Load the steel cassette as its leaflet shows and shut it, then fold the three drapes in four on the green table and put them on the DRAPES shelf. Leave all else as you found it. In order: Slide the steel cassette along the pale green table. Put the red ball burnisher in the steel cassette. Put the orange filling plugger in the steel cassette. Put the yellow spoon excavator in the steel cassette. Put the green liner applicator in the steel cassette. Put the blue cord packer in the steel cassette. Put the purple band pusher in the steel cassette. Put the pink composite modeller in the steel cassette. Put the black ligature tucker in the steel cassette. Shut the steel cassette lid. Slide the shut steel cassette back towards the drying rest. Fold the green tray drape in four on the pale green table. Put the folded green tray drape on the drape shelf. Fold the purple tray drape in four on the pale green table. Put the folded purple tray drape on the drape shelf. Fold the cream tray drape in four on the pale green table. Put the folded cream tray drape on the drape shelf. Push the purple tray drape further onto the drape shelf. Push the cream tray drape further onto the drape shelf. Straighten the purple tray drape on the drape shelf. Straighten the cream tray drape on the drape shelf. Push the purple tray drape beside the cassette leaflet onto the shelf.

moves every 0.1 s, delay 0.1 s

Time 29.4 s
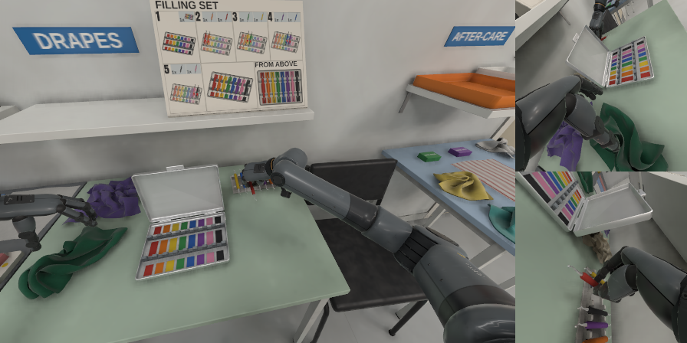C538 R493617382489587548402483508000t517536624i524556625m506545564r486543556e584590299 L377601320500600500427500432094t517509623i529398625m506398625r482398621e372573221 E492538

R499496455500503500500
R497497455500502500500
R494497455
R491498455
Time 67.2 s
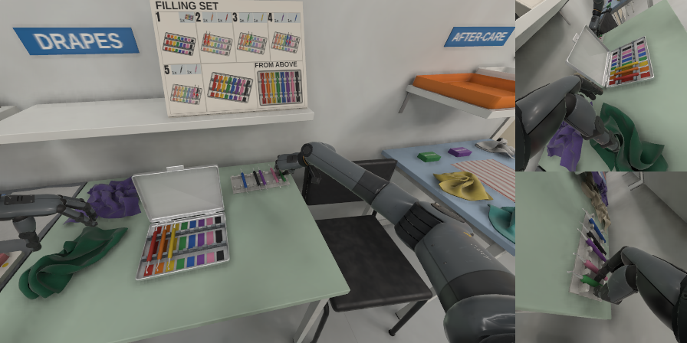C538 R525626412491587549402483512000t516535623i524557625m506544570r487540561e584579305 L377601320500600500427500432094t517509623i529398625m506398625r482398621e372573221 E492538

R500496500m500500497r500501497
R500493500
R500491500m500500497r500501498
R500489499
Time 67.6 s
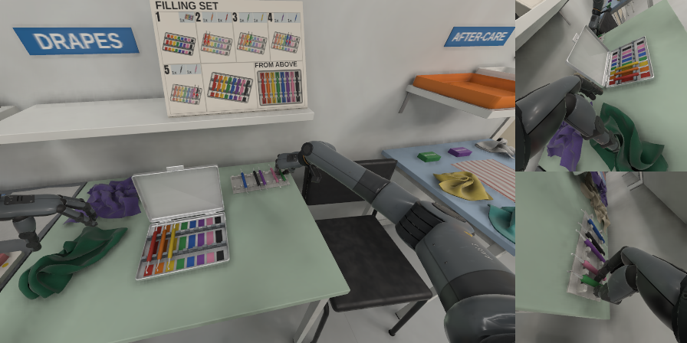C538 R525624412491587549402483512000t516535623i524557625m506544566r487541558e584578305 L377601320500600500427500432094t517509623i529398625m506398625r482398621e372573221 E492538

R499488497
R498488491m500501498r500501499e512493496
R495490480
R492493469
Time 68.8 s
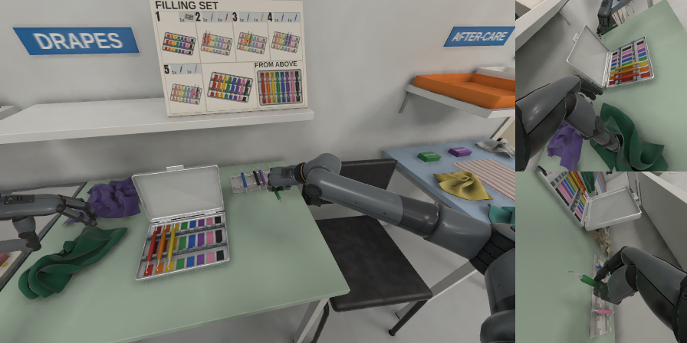C538 R514616375491587549402483512000t516535623i524557625m506545563r486543556e606575288 L377601320500600500427500432094t517509623i529398625m506398625r482398621e372573221 E492538

R471499464
R471500464
R471499464
R470499464
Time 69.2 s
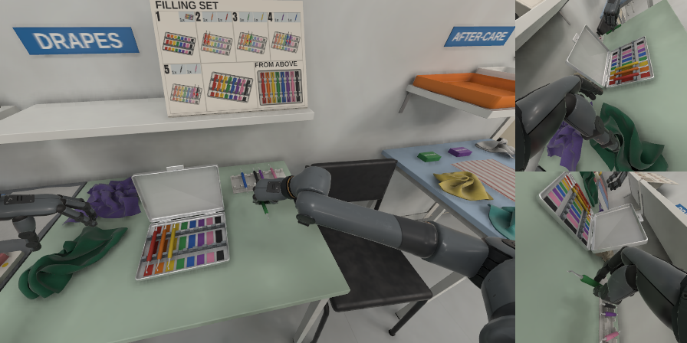C538 R502615358491587549402483513000t516535623i524557625m506545563r486543556e605582285 L377601320500600500427500432094t517509623i529398625m506398625r482398621e372573221 E492538

R469500464
R466499470
R462500478
R457501483
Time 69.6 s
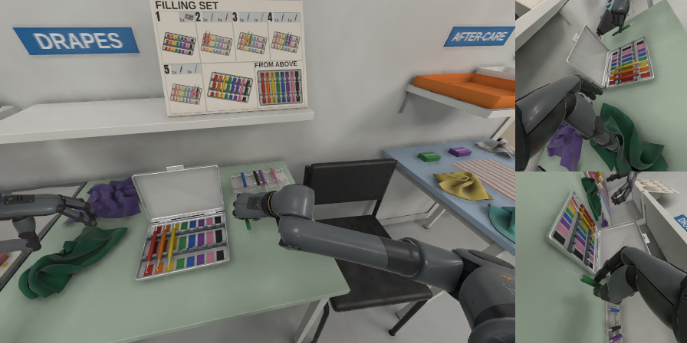C538 R488615344491587549402483513000t516535623i524557625m506545563r486543556e598592286 L377601320500600500427500432094t517509623i529398625m506398625r482398621e372573221 E492538

R455501487
R455501488
R455501488
R456502489
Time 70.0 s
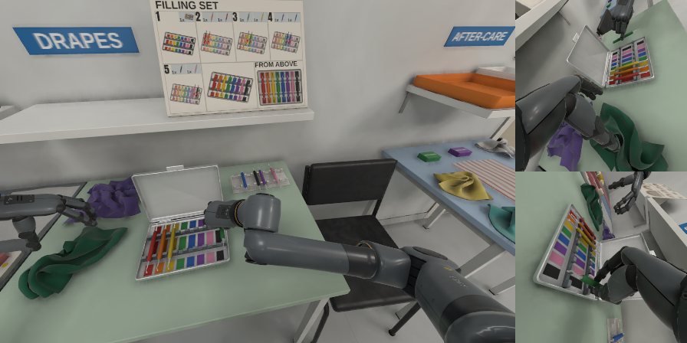C538 R469615338492587549402483513000t516535623i524557625m506545563r486543556e581599293 L377601320500600500427500432094t517509623i529398625m506398625r482398621e372573221 E492538

R455503489
R459506490
R467509493
R475510495
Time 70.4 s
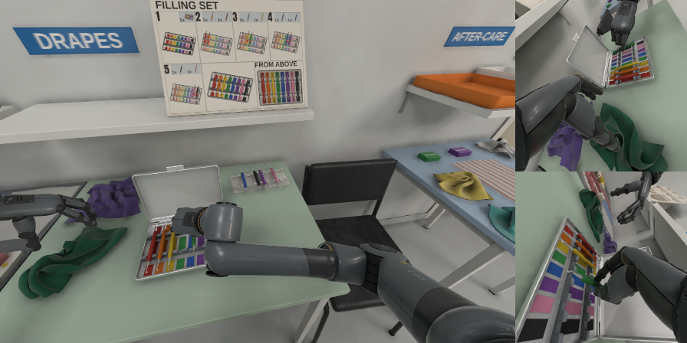C538 R450617333492587549402484513000t516535623i524557625m506545563r486543556e563603297 L377601320500600500427500432094t517509623i529398625m506398625r482398621e372573221 E492538

R482508497t504510497
R489506499
hold
R499500499
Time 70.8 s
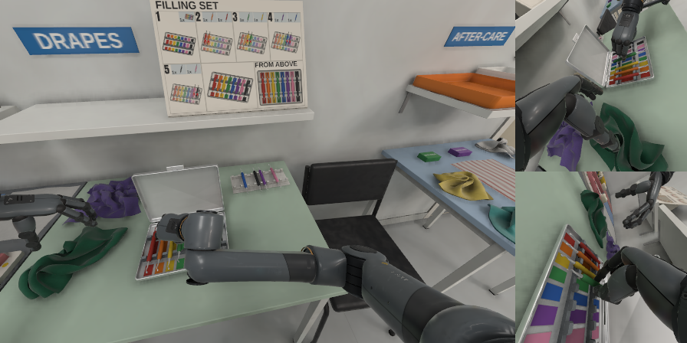C538 R441621332492587549402483513000t517535623i524557625m506545563r486543556e555604297 L377601320500600500427500432094t517509623i529398625m506398625r482398621e372573221 E492538

hold
hold
R500501500501499500500
R500504500
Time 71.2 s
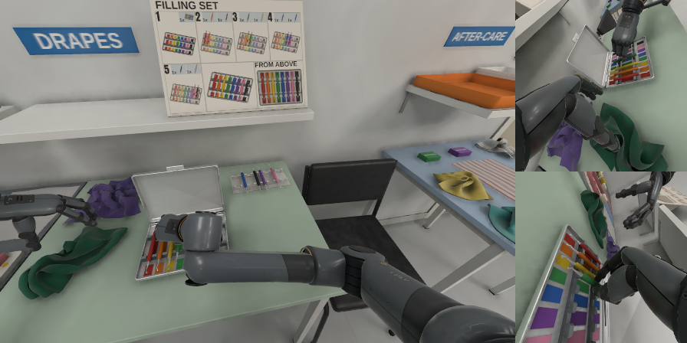C538 R441621332491587549402483513000t517535623i524557625m506545563r486543556e555604297 L377601320500600500427500432094t517509623i529398625m506398625r482398621e372573221 E492538

R501505500500499500500
R501506500
R500506500
R500505500
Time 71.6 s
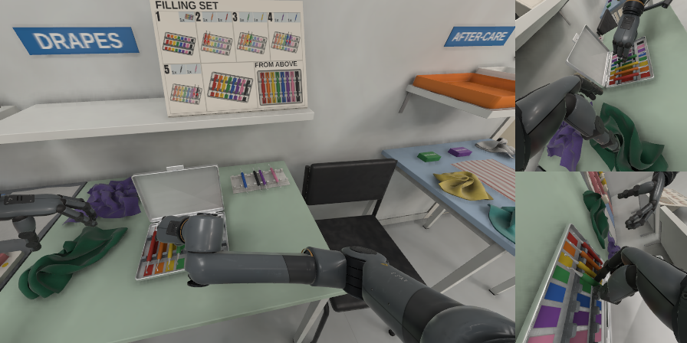C538 R441623332491587549402483511000t517535623i524557625m506545563r486543556e556605296 L377601320500600500427500432094t517509623i529398625m506398625r482398621e372573221 E492538

R500504500
R501504500
R501504500
R500503500
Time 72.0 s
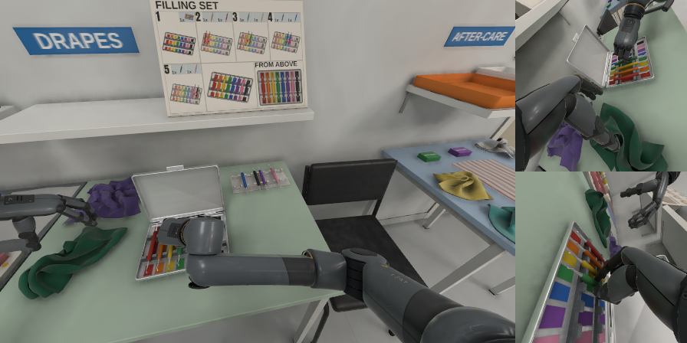C538 R441625332491587549402483511000t517535623i524557625m506545563r486543556e556605296 L377601320500600500427500432094t517509623i529398625m506398625r482398621e372573221 E492538

R500503500
hold
hold
R500500500
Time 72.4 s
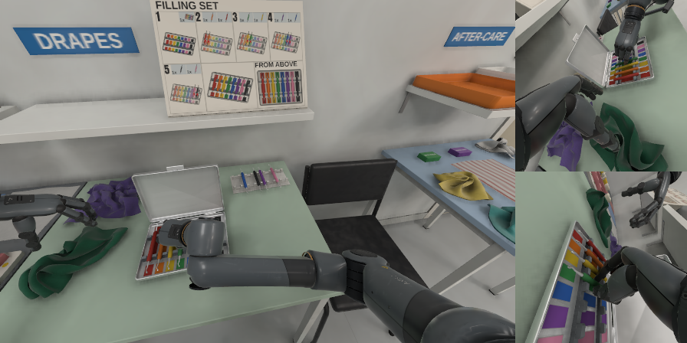C538 R441626332491587549402483511000t517535623i524557625m506545563r486543556e556606295 L377601320500600500427500432094t517509623i529398625m506398625r482398621e372573221 E492538

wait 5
R501500500t501506499i500494498
Rt500501500i500499500
Rt500499500i500501500
Rt500498500i500501500
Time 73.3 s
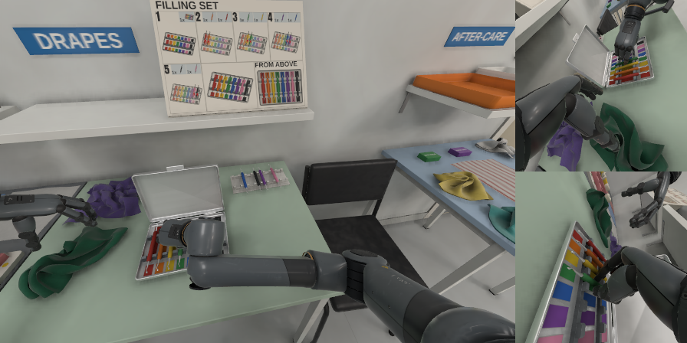C538 R441626332491587549402483511000t517535624i524558626m506545563r486543556e556606295 L377601320500600500427500432094t517509623i529398625m506398625r482398621e372573221 E492538

Rt500498500i500502500
Rt500497500i500502500
Ri500503500
R500499500t501500500m500500501r500500501
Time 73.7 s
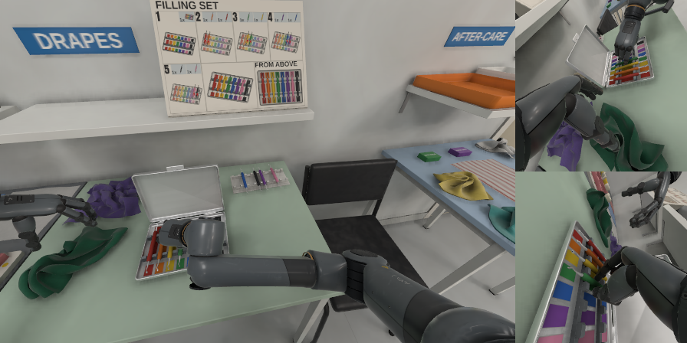C538 R441626332491587549402483511004t517532624i525560626m506545563r486543556e556606295 L377601320500600500427500432094t517509623i529398625m506398625r482398621e372573221 E492538

R500496500t501500500m500499505r500499504
R500492500i500502500
R500487500m500499504r500499504
R502484501t499500500i500500499m500500505r500499504
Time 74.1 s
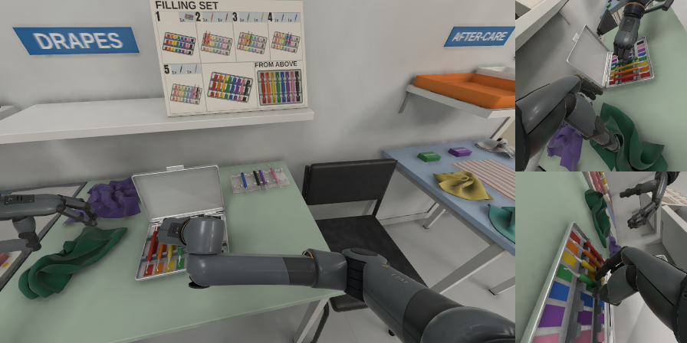C538 R441624332491587549402483511005t517532624i525562626m506544567r487542560e556605296 L377601320500600500427500432094t517509623i529398625m506398625r482398621e372573221 E492538

R510484503m500500505r500499505
R520485505m500500505r500499504
R534490509m500500503r500500503
R544494513m500500502r500500502
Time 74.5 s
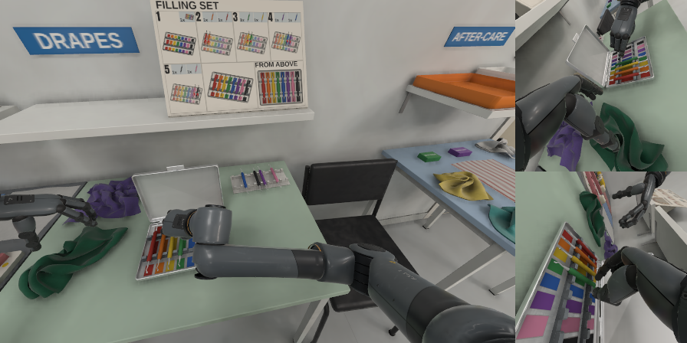C538 R447617333490586549402483511005t517532624i525562625m506544573r487540565e559603297 L377601320500600500427500432094t517509623i529398625m506398625r482398621e372573221 E492538

R549496515
R549497515m500500501
R549497514
R548497516
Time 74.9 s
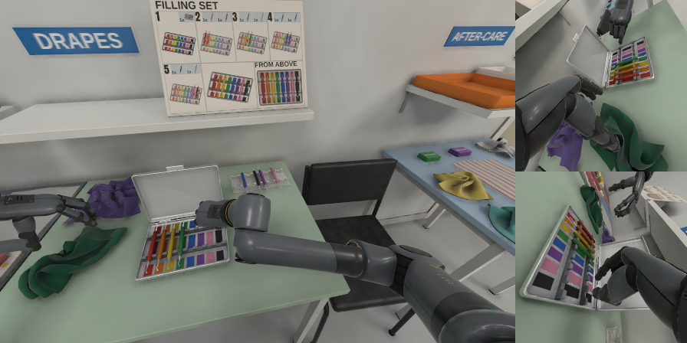C538 R468615339490586549402483511005t517532624i525562625m506544575r487540566e578600294 L377601320500600500427500432094t517509623i529398625m506398625r482398621e372573221 E492538

R544498523
R537499531499500500500
R529501540
R521501546
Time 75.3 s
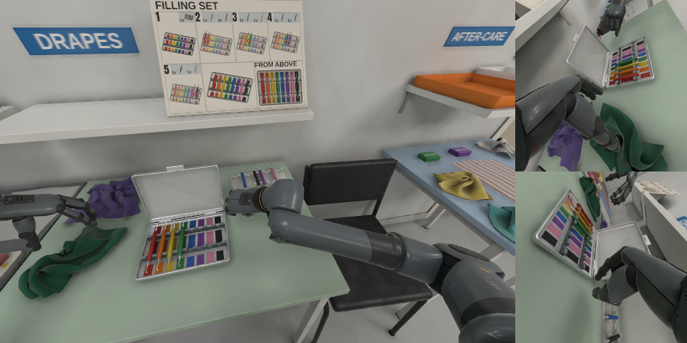C538 R486615351490587549402483511005t517532624i525562625m506544575r487540566e594592290 L377601320500600500427500432094t517509623i529398625m506398625r482398621e372573221 E492538

R514502549
R509502550
R501503549
R493504550
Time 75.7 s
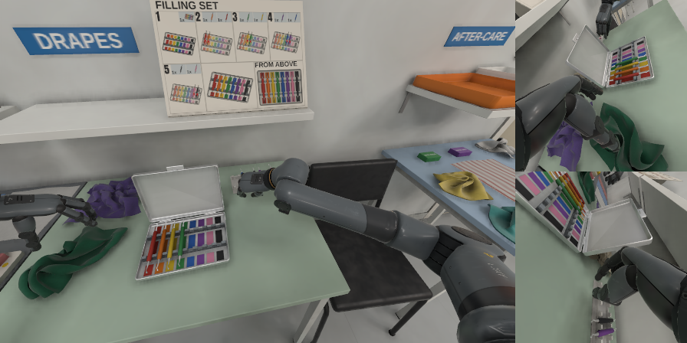C538 R491616372490587548402483511005t517532624i525562625m506544575r487540566e594585295 L377601320500600500427500432094t517509623i529398625m506398625r482398621e372573221 E492538

R490506549
R489508547
R490509540
R491510532
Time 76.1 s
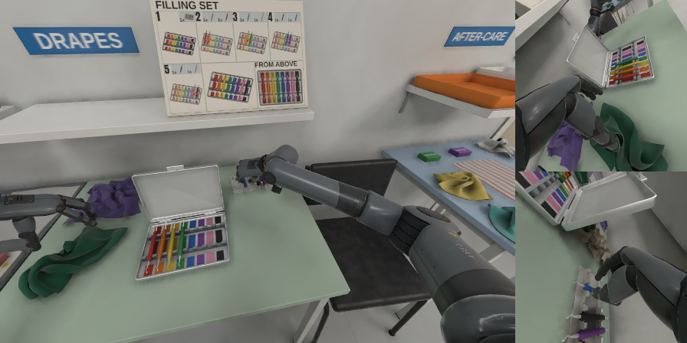C538 R487618393490587548402483511005t517532624i525562625m506544575r487540566e581582305 L377601320500600500427500432094t517509623i529398625m506398625r482398621e372573221 E492538

R494508524
R495506516
R497504507501500500500
hold
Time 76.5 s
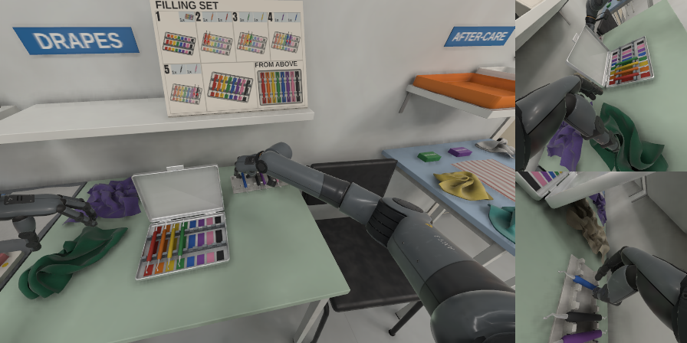C538 R485622402490587548402482511005t517532624i525562625m506544575r487540566e571580310 L377601320500600500427500432094t517509623i529398625m506398625r482398621e372573221 E492538

hold
hold
Rt500501500i500498500
R500502499t501504499
R501505499t501508498i500494498m500500497r500500498
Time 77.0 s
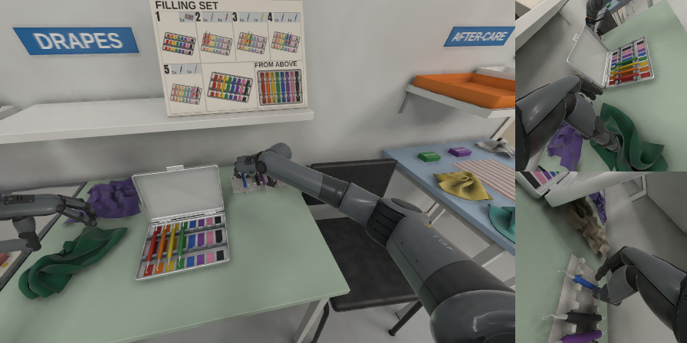C538 R485622402490587549402482511004t517532624i525562625m506544575r487540566e570581310 L377601320500600500427500432094t517509623i529398625m506398625r482398621e372573221 E492538

R501506499t500501500i500499500m500501500r500500501
R500505499t500503499i500497499m500500499r500500499
R500505500t499496501i500503501m500500502r500500501
R500505500t500497501i500502501
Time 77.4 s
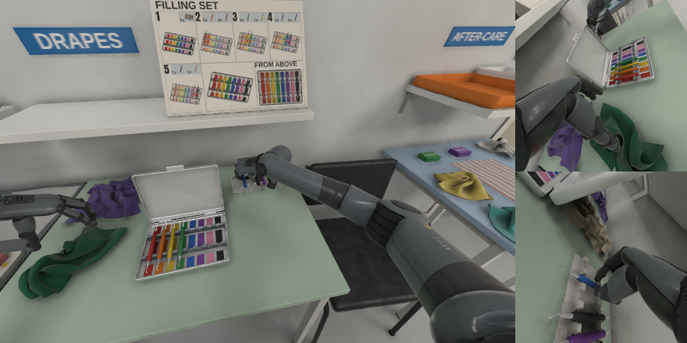C538 R485624402490587549402482511000t517536623i525558624m506544574r487540566e570582309 L377601320500600500427500432094t517509623i529398625m506398625r482398621e372573221 E492538

R500504500
hold
R500501500
hold
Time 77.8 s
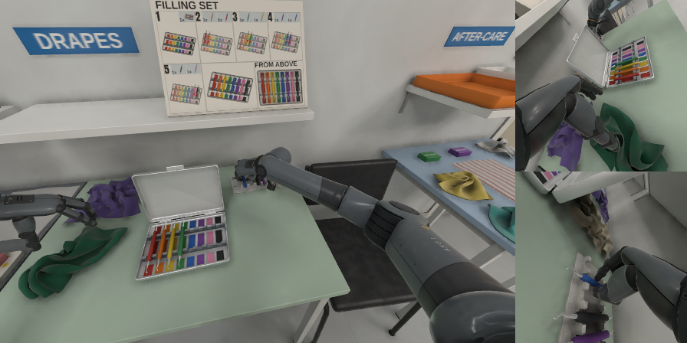C538 R485626402490587549402482510003t517533624i525560625m506544575r487540567e570582309 L377601320500600500427500432094t517509623i529398625m506398625r482398621e372573221 E492538

hold
hold
Rt500504500i500497500
Rt500506500i500495500
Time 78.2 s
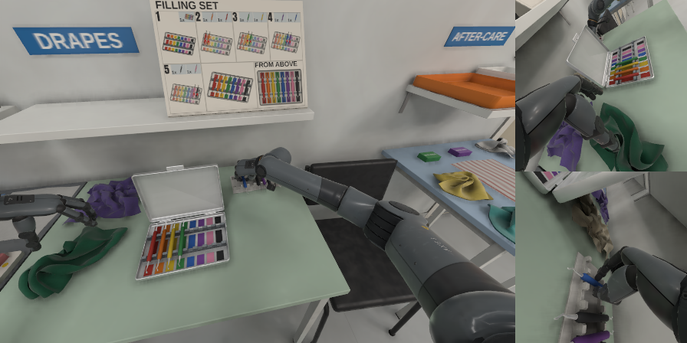C538 R485626402490587549402482511003t517533624i525560625m506544575r487540567e570582309 L377601320500600500427500432094t517509623i529398625m506398625r482398621e372573221 E492538

Ri500495500
Rt500503499i500497499
Rt501506498i499493497m500500498r500500499
Rt501510496i499489495m500500497r500500497
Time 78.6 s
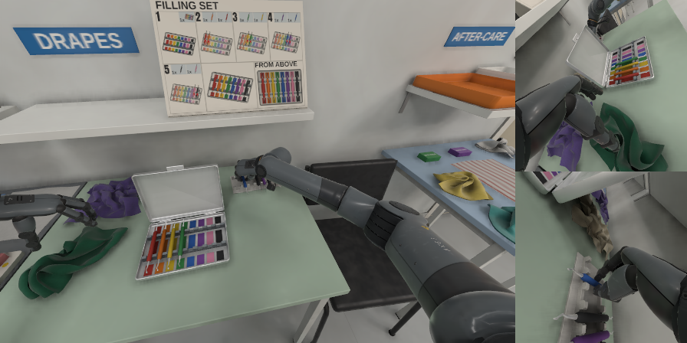C538 R485626402490587549402482511000t516535624i525559626m506544575r487540567e570582309 L377601320500600500427500432094t517509623i529398625m506398625r482398621e372573221 E492538

Rt502511496
Ri499489496m500500497r500500497
Rm500500497r500500497
Rm500500497
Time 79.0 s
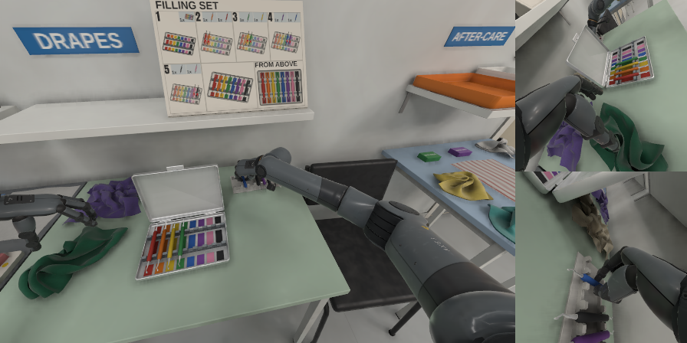C538 R485626402490587549402482511000t516537623i524558625m506544571r487540563e570582309 L377601320500600500427500432094t517509623i529398625m506398625r482398621e372573221 E492538

Rm500500497r500500497
hold
R501497500m500500497r500500497
R501495500
R500492500m500500497r500501498
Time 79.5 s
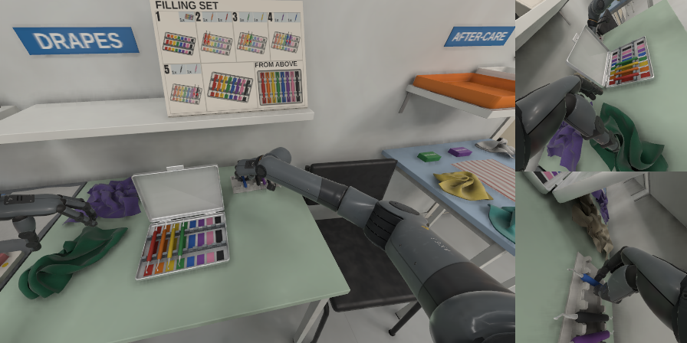C538 R485625402490587549402482511000t516537623i524558625m506544567r487540559e570582309 L377601320500600500427500432094t517509623i529398625m506398625r482398621e372573221 E492538

R499490499
R500488498
R501487496m500501498r500501499
R503489487
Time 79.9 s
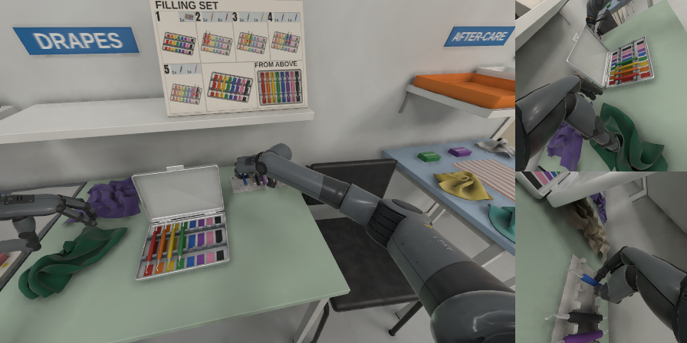C538 R485621402490587549402482511000t516537623i524558625m506544565r487541558e571581309 L377601320500600500427500432094t517509623i529398625m506398625r482398621e372573221 E492538

R505491476500501500500
R507494466
R508495460
R509497457500501500500
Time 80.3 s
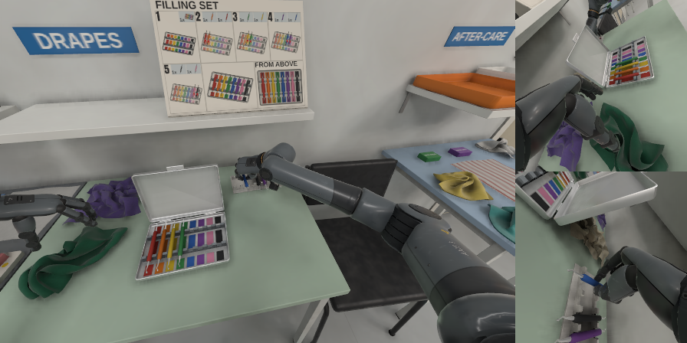C538 R487617392490587549402483512000t516537623i524558625m506545563r487542557e579582306 L377601320500600500427500432094t517509623i529398625m506398625r482398621e372573221 E492538

R508497457
R506498457
R504498456499500500500
R500499456
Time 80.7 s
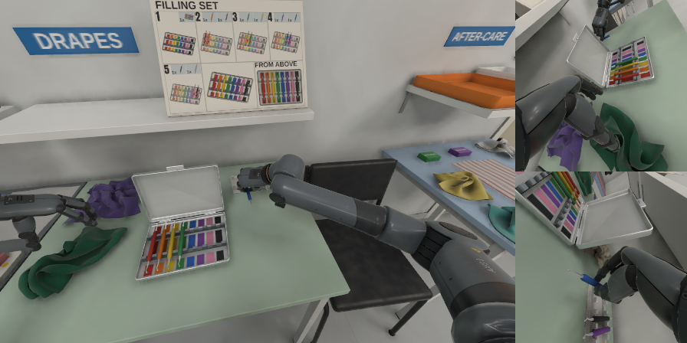C538 R490616374491586550402482513000t516537623i524558625m506545563r487542557e591586297 L377601320500600500427500432094t517509623i529398625m506398625r482398621e372573221 E492538

R497499457
R496500457
R494499457
R487499461
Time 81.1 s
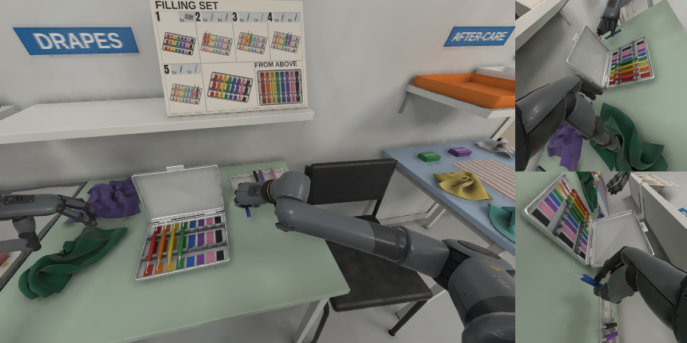C538 R490615355491586549402482513000t516537623i524558625m506545563r487542557e597590289 L377601320500600500427500432094t517509623i529398625m506398625r482398621e372573221 E492538

R479500467t504510497i499489496r500501500
R468502477
R460502486
R458501490
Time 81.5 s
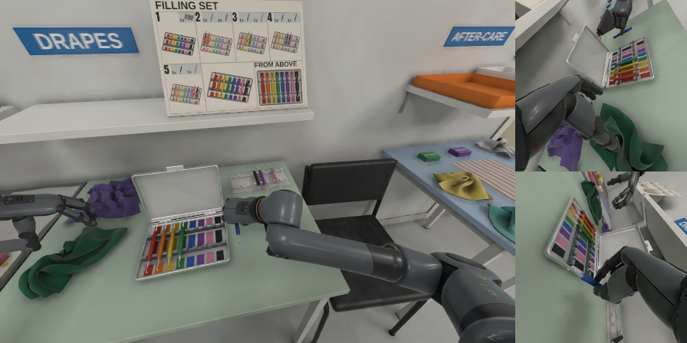C538 R481616341491587549402483513000t517536623i524558625m506545563r486543557e592597288 L377601320500600500427500432094t517509623i529398625m506398625r482398621e372573221 E492538

R458502489
R458503489e462509512
R460505490e464506510
R465508492
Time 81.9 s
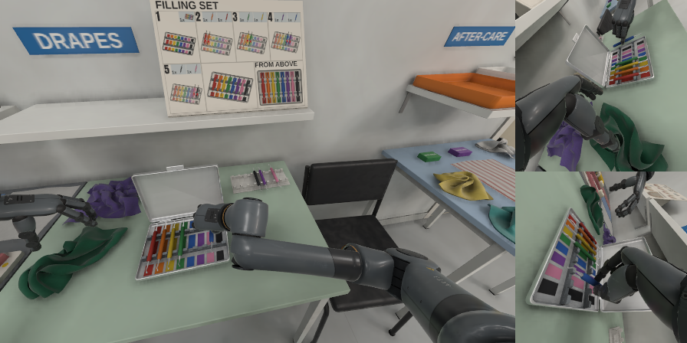C538 R462617336491587549402483513000t517536623i524558625m506545563r486543557e575602294 L377601320500600500427500432094t517509623i529398625m506398625r482398621e372573221 E492538

R472510495
R479509497
R486506498
R493503498
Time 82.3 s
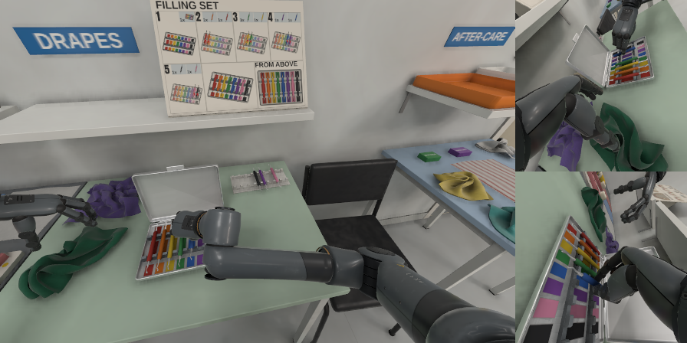C538 R449621334492587549402483513000t517536623i524558625m506545563r486543557e563604296 L377601320500600500427500432094t517509623i529398625m506398625r482398621e372573221 E492538

hold
hold
hold
hold
hold
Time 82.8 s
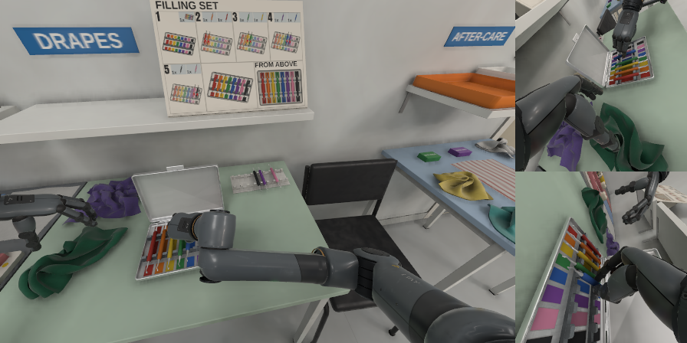C538 R447622333491587549402483513000t517536623i524558625m506545563r486543557e561605295 L377601320500600500427500432094t517509623i529398625m506398625r482398621e372573221 E492538

R501502500500499500500
R502505500500498500500
R502506500
R500505500
R500505500
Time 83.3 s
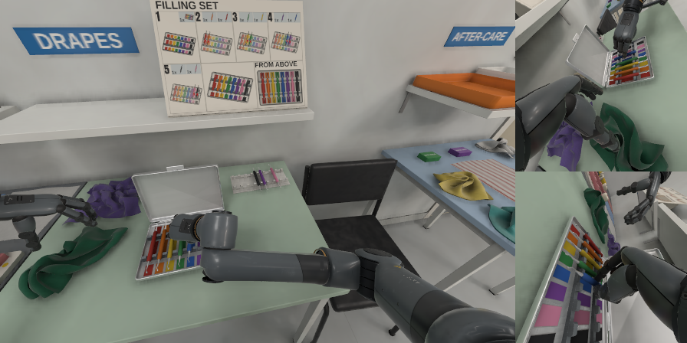C538 R448623333490587549402483511000t517536623i524558625m506545563r486543557e562605295 L377601320500600500427500432094t517509623i529398625m506398625r482398621e372573221 E492538

R500505500
R500504500
R500503500
R500503500
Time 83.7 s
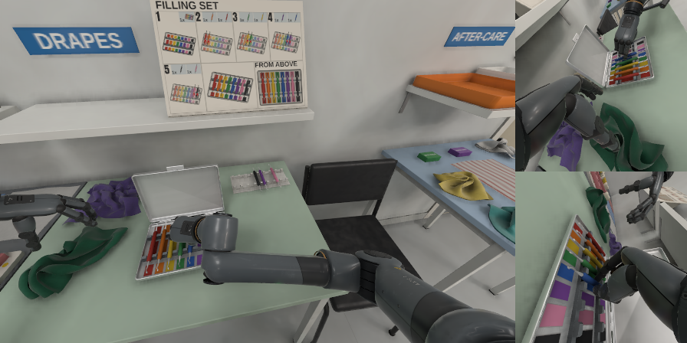C538 R448625333490587549402483511000t517536623i524558625m506545563r486543557e563605294 L377601320500600500427500432094t517509623i529398625m506398625r482398621e372573221 E492538

R500503500
hold
R500500500
hold
hold
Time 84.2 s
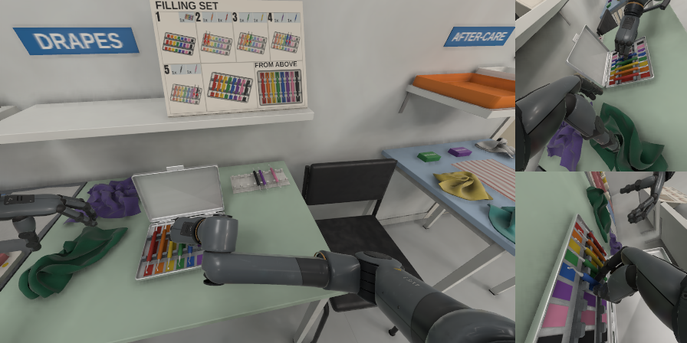C538 R448626333490587549402483511000t517536623i524558625m506545563r486543557e563606294 L377601320500600500427500432094t517509623i529398625m506398625r482398621e372573221 E492538

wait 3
Rt502510497
R501500500t501505499i500495498
Rt500499500i500501500
R501500500
Rt500498500i500501500
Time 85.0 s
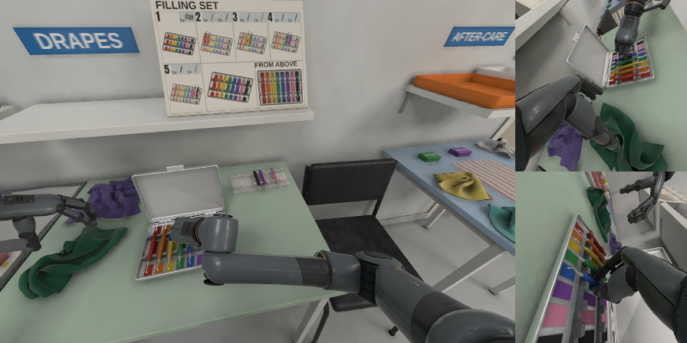C538 R448626333490587549402483511000t517535624i525559625m506545563r486543557e563606294 L377601320500600500427500432094t517509623i529398625m506398625r482398621e372573221 E492538

Rt500498500i500502500
Rt500497500
Ri500502500
Ri500501500
Rm500500501r500500501
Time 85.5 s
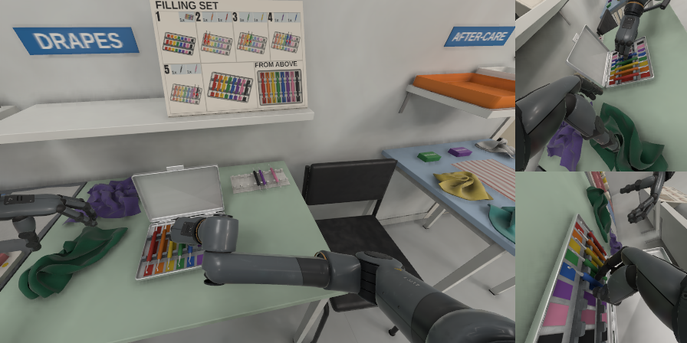C538 R448626333490587549402483511005t516532623i525562625m506545563r486543557e563606294 L377601320500600500427500432094t517509623i529398625m506398625r482398621e372573221 E492538

Rm500499505r500499505
Rm500498507
Rt500499500m500498507r500499505
Rm500500506r500499505
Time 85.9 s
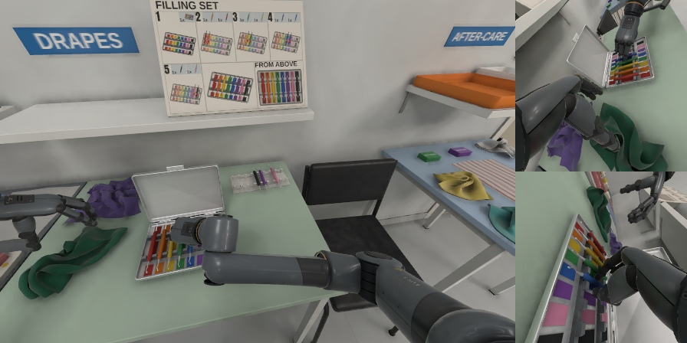C538 R448626333490587549402483511004t516532623i525562625m506543569r487542561e563606294 L377601320500600500427500432094t517509623i529398625m506398625r482398621e372573221 E492538

R500498500m500501505r500499504
R500494500r500499503
R500490500r500499502
R500486500
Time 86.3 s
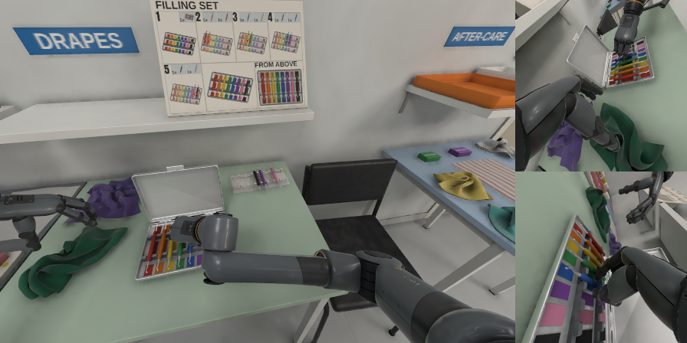C538 R448624333490587549402483511005t516531623i525562625m506544574r487541566e563605294 L377601320500600500427500432094t517509623i529398625m506398625r482398621e372573221 E492538

R505484501
R512484503
R523488507
R536491511
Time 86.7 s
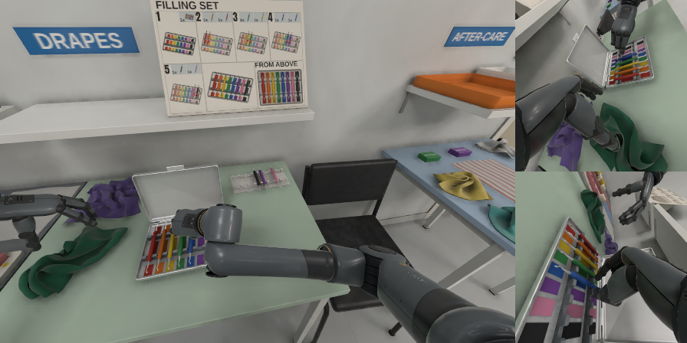C538 R452618334490587549402483511005t516531623i525562625m506544575r487540567e565603296 L377601320500600500427500432094t517509623i529398625m506398625r482398621e372573221 E492538

R544495513
R546496514
R546496514
R545497515500500500500
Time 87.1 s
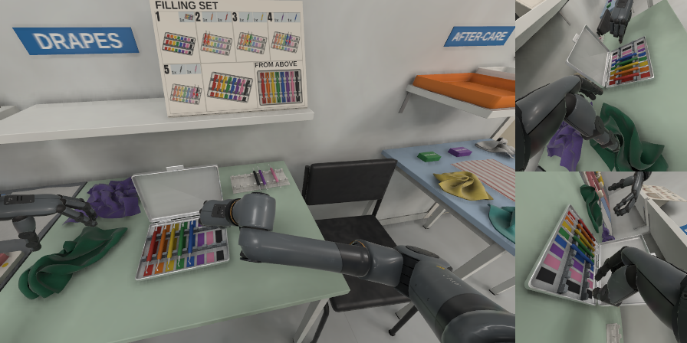C538 R470615340490587549402482511005t516531623i525562625m506544575r487540567e580599293 L377601320500600500427500432094t517509623i529398625m506398625r482398621e372573221 E492538

R542498520
R538499527
R535500533
R532501536
